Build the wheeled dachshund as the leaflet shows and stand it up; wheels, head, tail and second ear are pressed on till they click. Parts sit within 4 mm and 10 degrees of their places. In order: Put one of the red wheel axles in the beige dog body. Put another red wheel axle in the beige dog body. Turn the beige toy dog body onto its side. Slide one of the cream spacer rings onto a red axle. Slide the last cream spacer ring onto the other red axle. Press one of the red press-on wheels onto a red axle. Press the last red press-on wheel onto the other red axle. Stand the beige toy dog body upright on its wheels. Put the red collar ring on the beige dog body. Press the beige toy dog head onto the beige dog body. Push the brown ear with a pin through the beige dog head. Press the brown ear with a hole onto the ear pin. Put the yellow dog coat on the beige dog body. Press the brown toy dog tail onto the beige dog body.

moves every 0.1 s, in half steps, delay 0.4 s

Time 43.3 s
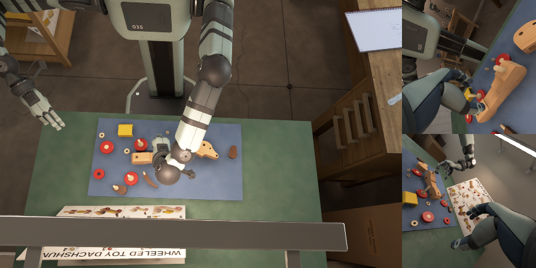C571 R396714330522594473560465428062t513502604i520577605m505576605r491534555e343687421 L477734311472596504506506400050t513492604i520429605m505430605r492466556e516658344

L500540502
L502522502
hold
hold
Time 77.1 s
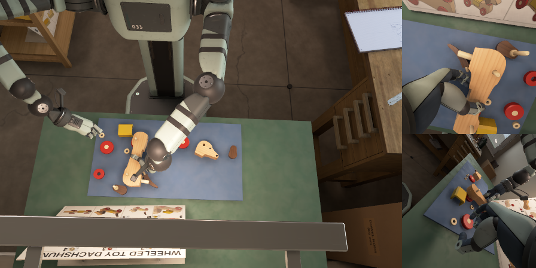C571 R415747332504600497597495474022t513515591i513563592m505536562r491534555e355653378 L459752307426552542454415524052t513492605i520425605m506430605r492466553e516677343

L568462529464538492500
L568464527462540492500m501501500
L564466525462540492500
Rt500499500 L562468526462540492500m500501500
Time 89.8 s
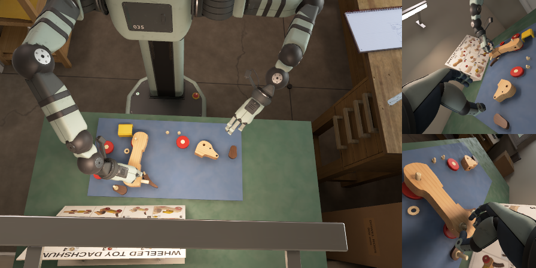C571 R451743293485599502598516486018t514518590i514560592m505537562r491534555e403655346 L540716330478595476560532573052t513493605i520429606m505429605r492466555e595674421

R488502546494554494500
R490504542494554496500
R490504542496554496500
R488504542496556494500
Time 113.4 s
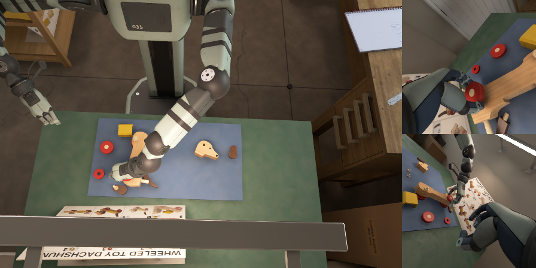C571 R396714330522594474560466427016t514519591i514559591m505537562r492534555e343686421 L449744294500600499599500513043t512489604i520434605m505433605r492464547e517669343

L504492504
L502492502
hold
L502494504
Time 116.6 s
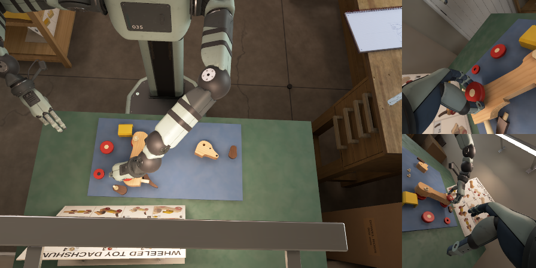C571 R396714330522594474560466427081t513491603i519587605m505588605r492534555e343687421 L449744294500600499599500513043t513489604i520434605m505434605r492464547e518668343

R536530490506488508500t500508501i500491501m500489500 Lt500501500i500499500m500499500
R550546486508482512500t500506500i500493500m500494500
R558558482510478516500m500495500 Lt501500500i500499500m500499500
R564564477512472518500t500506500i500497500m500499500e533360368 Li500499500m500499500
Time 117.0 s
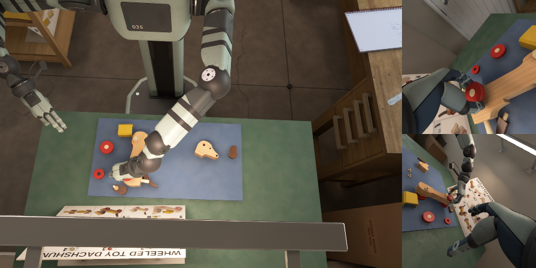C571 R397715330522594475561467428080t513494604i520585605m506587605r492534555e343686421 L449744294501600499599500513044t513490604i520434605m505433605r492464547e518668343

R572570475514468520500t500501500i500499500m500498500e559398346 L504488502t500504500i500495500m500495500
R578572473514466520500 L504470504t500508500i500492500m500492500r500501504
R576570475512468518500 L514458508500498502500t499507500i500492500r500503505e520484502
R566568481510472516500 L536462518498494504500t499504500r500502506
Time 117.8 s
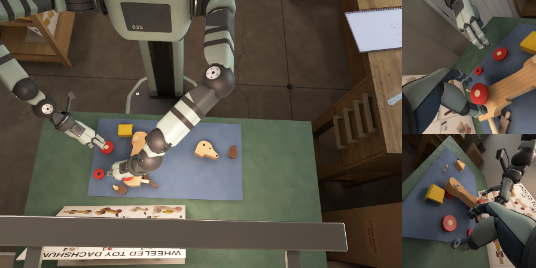C571 R421741321504600496588495453062t513502604i520576605m506577605r492534555e356651377 L451738295500600499599500514061t513498605i520425605m505424605r492466550e520665343

L572482533498482508500
L574484533498482508500
L576484531498482508500e586510543
L576482531496482508500
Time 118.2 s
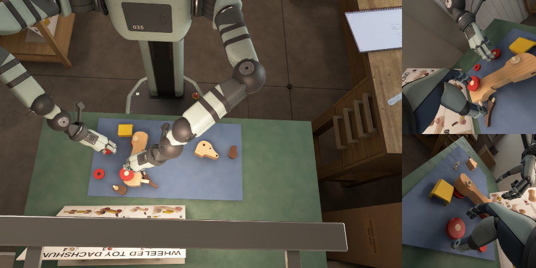C571 R426750320500600500592500461062t513502604i520577605m506577605r492534555e365654365 L465733301496600496597505523062t513499605i520424605m505424605r492466555e540662346

L574484531496482508500
L574482533496480508500
L574482533498480508500
L572482531498480508500
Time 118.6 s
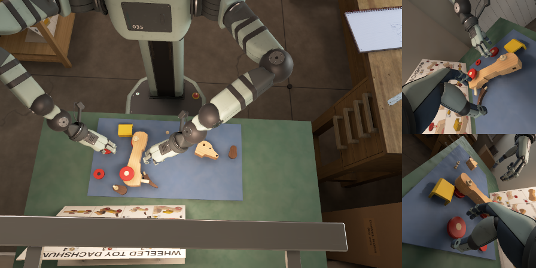C571 R426750320500600500592500461062t513502604i520577605m506577605r492534555e365654365 L480729307491599493593511535062t513498605i520424605m505424605r492466555e559662354

L572484531496482508500
L574484531496482510500
L574482531496482510500
L574482531496480508500
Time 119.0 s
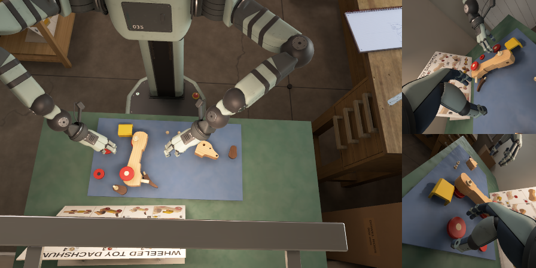C571 R426750320500600500592500461062t513502604i520577605m506577605r492534555e365654365 L495725313487599489586517548062t513498605i520424605m505424605r492466555e576663367

L572482531496482508500
R500500502 L572482531496482508500
L572484531498484508500
L570484531498484508500
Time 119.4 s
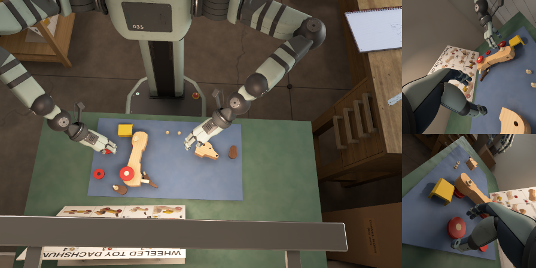C571 R426750320500600500592500461062t513502604i520577605m506577605r492534555e365654365 L511722319482597484578524558062t513498605i520424605m505424605r492466555e587665384

L568484529496486506500
L560484528496488504500
L550486522498490504500
L534490516
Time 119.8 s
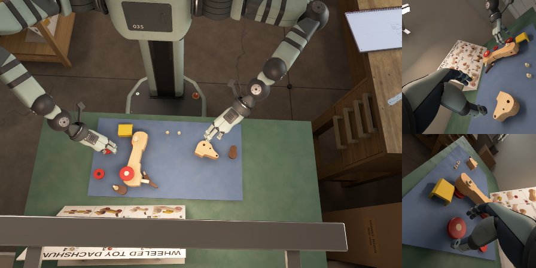C571 R426751320500600500592500461062t513502604i520577605m506577605r492534555e365655365 L526719325479596479568529567062t513498605i520424605m505424605r492466555e594669403

L520494510500496502500
hold
hold
hold
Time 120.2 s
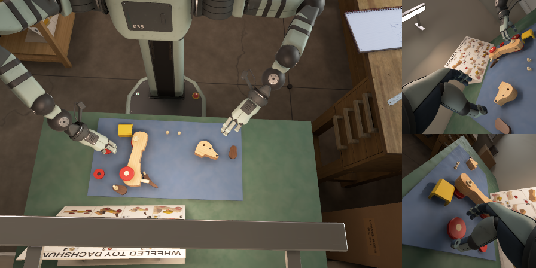C571 R426750320500600500592500461062t513502604i520577605m506577605r492534555e366655365 L538716330478594475561533572062t513498605i520424605m505424605r492466555e595673419

hold
hold
R496498502 L496498502
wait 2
L498500502
hold
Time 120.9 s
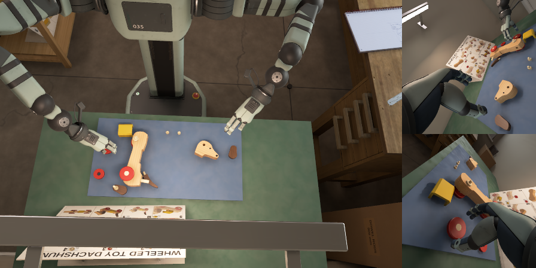C571 R426751320500600500592500461062t513502604i520577605m506577605r492534555e366655365 L539715330478594475560533573062t513498605i520424605m505424605r492466555e595674421

R500500502
R502510502500498500500
R504522502
R504528502
R502526502
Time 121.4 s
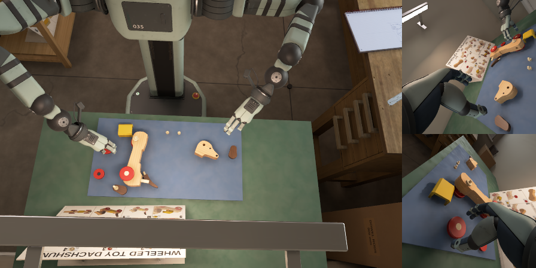C571 R426750320500600500592500461062t513502604i520577605m506577605r492534555e365654365 L539716330478594475560533573062t513498605i520424605m505424605r492466555e595674421

R500516504
hold
hold
R498498502
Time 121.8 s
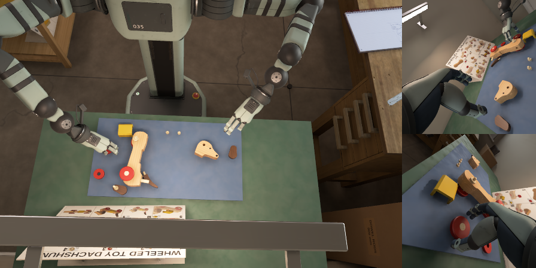C571 R427755320500600500592500461062t513502604i520577605m506577605r492534555e367657363 L539716330478594475560533573062t513498605i520424605m505424605r492466555e595674421

Rt500502500i500497500m500498500
Rt500505500i500494500m500495500
Rt500506500i500494500m500495500
Rt500505500i500494500m500495500
Rt500505500i500494500m500495500
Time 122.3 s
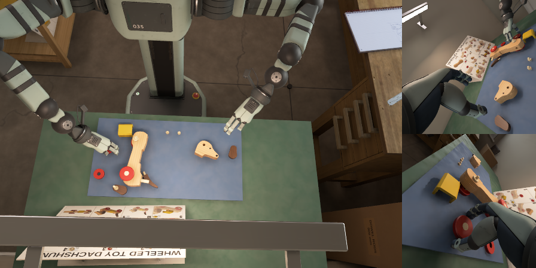C571 R427756320500600500592500461062t513502604i520577605m506577605r492534555e367658363 L539716330478594475560533573062t513498605i520424605m505424605r492466555e595674421

Rt500505500i500494500m500495500
Rt500505500i500495500m500495500
Rt500499500i500501500m500495500
Rt500501500i500500501m500500501
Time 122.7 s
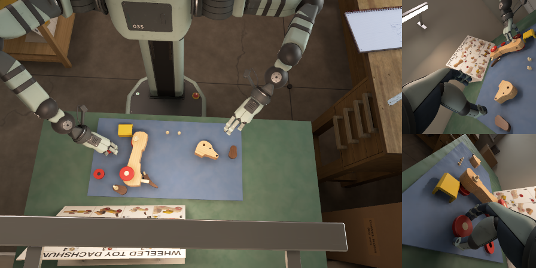C571 R427756320500600500592500461052t513507604i520571605m505572605r492534555e367658363 L539716330478594475560533573062t513498605i520424605m505424605r492466555e595674421

Rt500508500i500497500m500498500
R500498502t501517498i500492499m500495498r500500498
R500486502t501522496i499489498m500491497
R504470502m500491498r500500497
R518460506t501521496i499488498m500489498 L500498502
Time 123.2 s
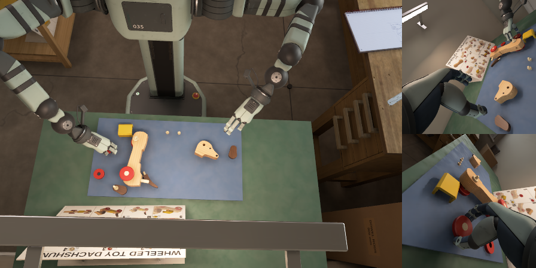C571 R427756320500600500592500461047t513508604i520568606m505568606r492534555e367658363 L539716330478594475560533573062t513498605i520424605m505424605r492466555e595674421

R538456510r500500498
R556452512r500500498
R570446513e528472488
R578444515r500500498
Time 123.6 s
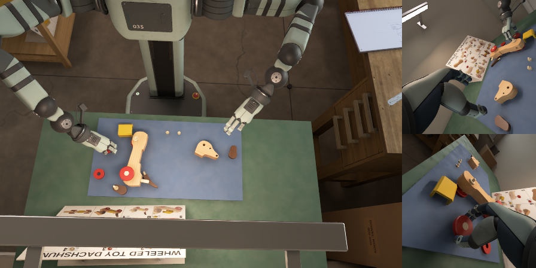C571 R427753320500600500592500461043t513511604i520567605m505567605r492534553e367656363 L539716330478594475560533573062t513498605i520424605m505424605r492466555e595674421

R578442515
R572452515t502521497r500501498
R564468515
R540496510
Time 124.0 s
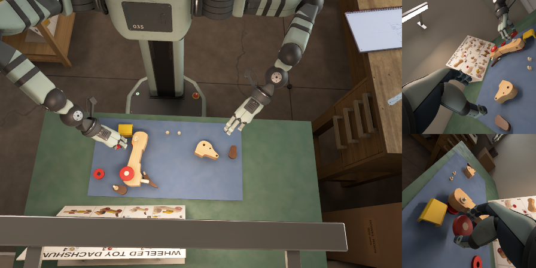C571 R440742323500600500592500461043t512511604i521566605m506567605r492534551e370650362 L539716330478594475560533573062t513498605i520424605m505424605r492466555e595674421

R514520504t503521496i498489499r500501499
R498522502
R496510502
hold
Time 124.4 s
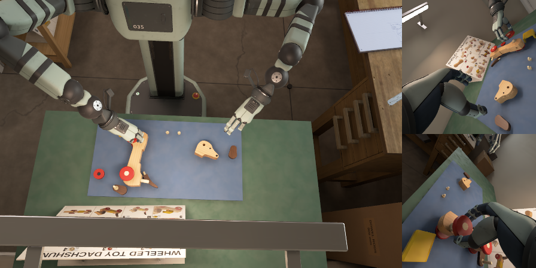C571 R455734325500600500592500462043t512511605i521566605m506566605r492535549e379644359 L539716330478594475560533573062t513498605i520424605m505424605r492466555e595675421

Rt501521496r500501499
hold
R498502502502500502500
R496508502
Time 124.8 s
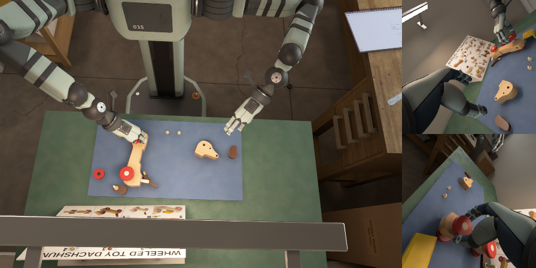C571 R455738325500600500592500461043t514511605i520566606m506566605r491535548e381645357 L539716330478594475560533573062t513498605i520424605m505424605r492466555e595675421

R496510504502500502500
R496510504
R496510502
R498510502
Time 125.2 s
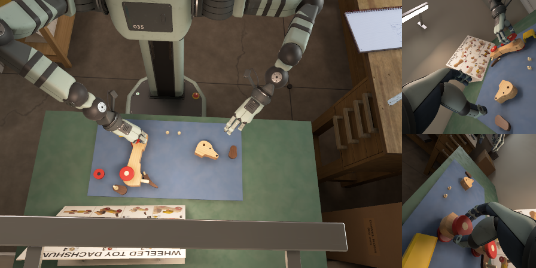C571 R455738326499600501592501461043t514511605i520567606m506567605r491536547e382645357 L539716330478594475560533573062t513498605i520424605m505424605r492466555e595675421

R498510502
R498512502
R498512502
R496512502
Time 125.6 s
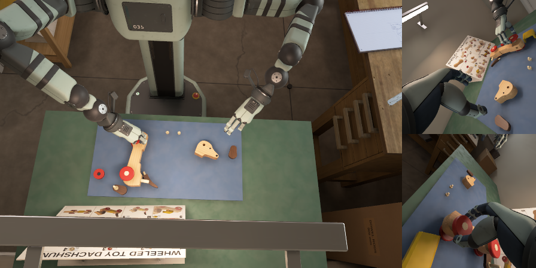C571 R455741326498600502592502461043t514511605i520567606m506567605r491536547e382647356 L539716330478594475560533573062t513498605i520424605m505424605r492466555e595675421

hold
R498500500500500500500
R498498502t500522496m500491498
hold
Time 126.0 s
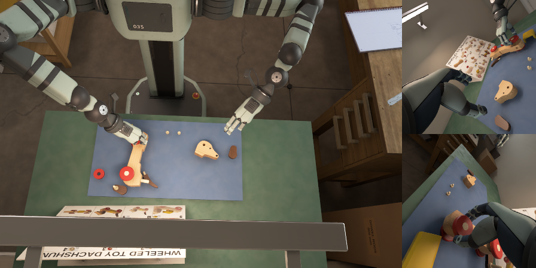C571 R455742326499600501592502461043t514510605i520566606m505566605r491536547e383648355 L539715330478594475560533573062t513498605i520424605m505424605r492466555e595675421

hold
hold
hold
R496498502500500502500
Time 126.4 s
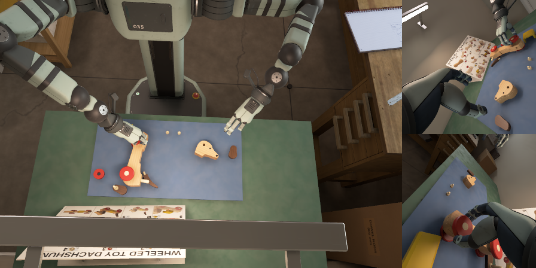C571 R455742326499600501592501462043t513510605i520566605m505566605r491536547e382648355 L539716330478594475560533573062t513498605i520424605m505424605r492466555e595675421

R494496502502500502500
R496496504
hold
hold
hold
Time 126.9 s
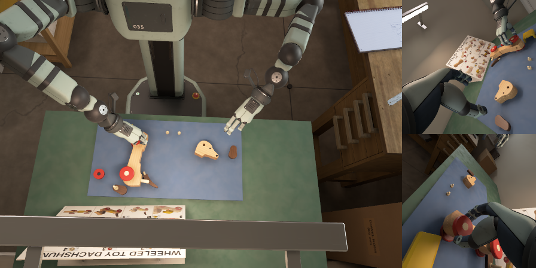C571 R455742326498600501592502462043t513510604i520566606m506566605r491536547e383648355 L539716330478594475560533573062t513498605i520424605m505424605r492466555e595675421

Rt501511499i499495499m500495499
Rt501500500i500499500m500499500
Rt500499500i500501500m500501500
hold
R498498502t499500500i500501500m500501500
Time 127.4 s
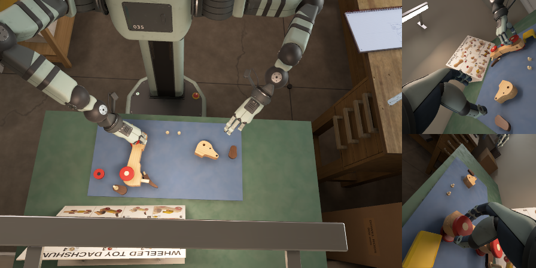C571 R455742326498600502592503462043t512511604i520566606m506566605r491536547e383647355 L539716330478594475560533573062t513498605i520424605m505424605r492466555e595675421

Ri500501500m500501500
Rt500496500i500506500m500505500
Rt501492500i500508500m500508500r500499504
Rt501493500i500508500r500498505
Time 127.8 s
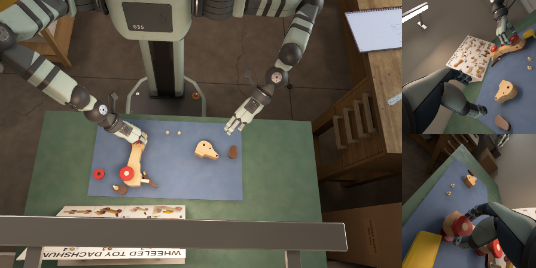C571 R455742326498600502592503462047t512508605i520568606m506568605r491536547e383647355 L539716330478594475560533573062t513498605i520424605m505424605r492466555e595675421

Rt501497500r500498506
Rr500499505
hold
hold
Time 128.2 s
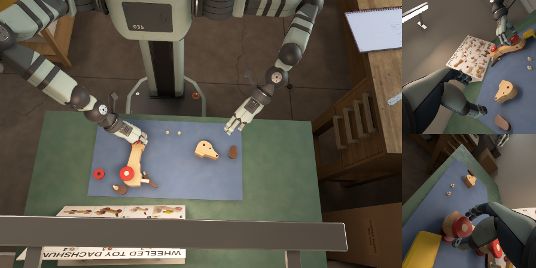C571 R455741326498600502592503462058t512503605i520574606m506574605r492536549e383647355 L539716330478594475560533573062t513498605i520424605m505424605r492466555e595675421

Rr500500501
R498498502
hold
R498488502
R496468500
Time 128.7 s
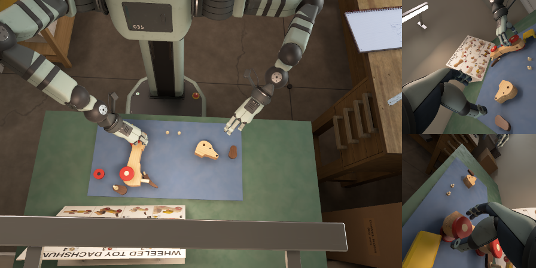C571 R455742326498600502592503462062t513502605i520577606m506576605r492534555e383647355 L539716330478594475560533573062t513498605i520424605m505424605r492466555e595675421

R488456490500496508500
R472458474500488524500
R460468462502482538500
R456478458504480546500
R458484460504478550500
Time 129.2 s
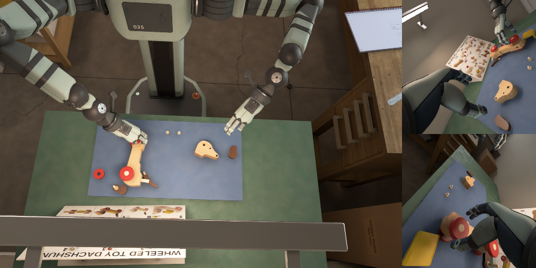C571 R454737326497600502592503462062t513502605i520577606m506576605r492534555e382645356 L539716330478594475560533573062t513498605i520424605m505424605r492466555e595675421

R460484462504478552500
R458484464504476552500
R458486464504476550500
R458486464504476550500
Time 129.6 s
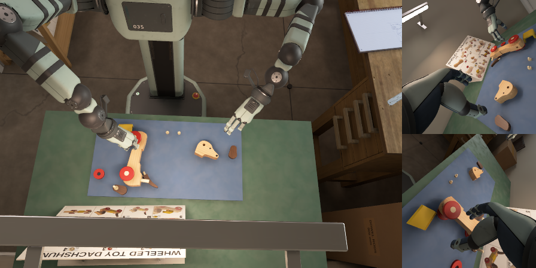C571 R445732318470595502592530474062t513502605i520577606m506576605r492534555e392635357 L539716330478594475560533573062t513498605i520424605m505424605r492466555e595675421

R458488464504474550500
R456488462504474550500
R454486460504474548500
R458486464504476542500
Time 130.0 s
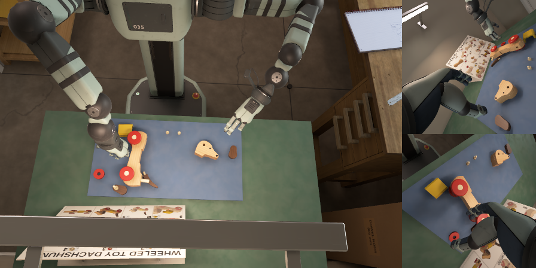C571 R436729309438578497578562491062t513502605i520577606m506576605r492534555e412631355 L539716330478594475560533573062t513498605i520424605m505424605r492466555e595675421

R464488474502482532500
R476492484500490518500
R488496494500496508500
R496500502500498502500
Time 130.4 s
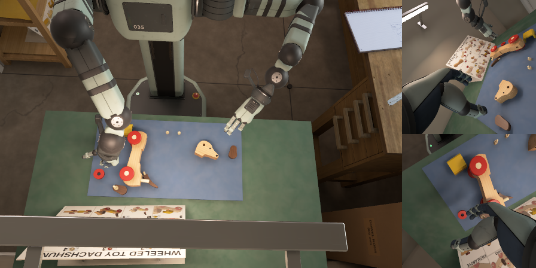C571 R427725301416553485552585506062t513502605i520577606m506576605r492534555e432635355 L539716330478594475560533573062t513498605i520424605m505424605r492466555e595675421

R498500504
hold
Re492508492
R496500502
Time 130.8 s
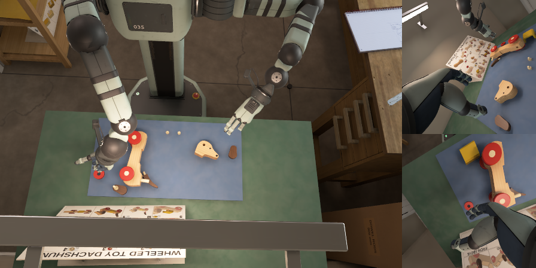C571 R423724297412543480541590510062t513502605i520577606m506576605r492534555e440639355 L539716330478594475560533573062t513498605i520424605m505424605r492466555e595675421

Re486514488
hold
hold
hold
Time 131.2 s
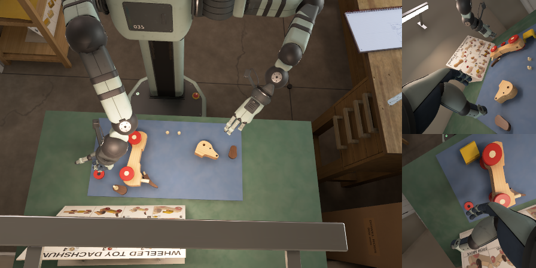C571 R423724297412543479542590510062t513502605i520577606m506576605r492534555e439639355 L539716330478594475560533573062t513498605i520424605m505424605r492466555e595675421

hold
B499503500
B497511500
B495523500
B492536500
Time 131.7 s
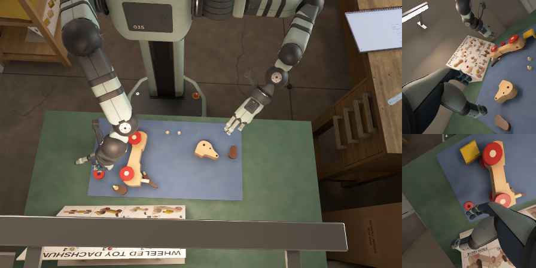C571 R423724297412543480542590510062t513502605i520577606m506576605r492534555e437640354 L539716330478594475560533573062t513498605i520424605m505424605r492466555e595675421

B490545500
B488551500
B488554500
B488554499
